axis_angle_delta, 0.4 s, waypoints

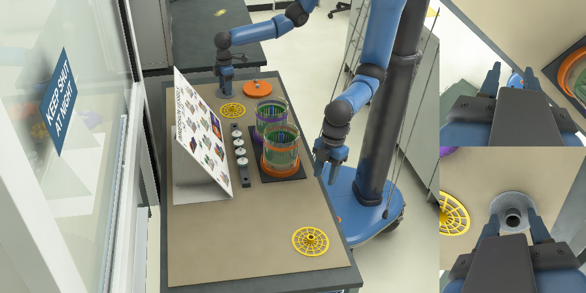R 565 -109 27, 0 0 -100, 27 -96 0, 54. L 322 522 76, 10 12 -99, 57 -82 -4, 44. Base. Camera 698 1459 1026, -5 -77 -64, -99 10 -5

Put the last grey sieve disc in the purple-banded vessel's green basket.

right position: 0.0 0.1 0.0; rotation: -0.74 -0.67 -0.01 0.3; gripper: 1.4
left position: 0.0 0.0 0.0
base: 0.0 0.0 0.0
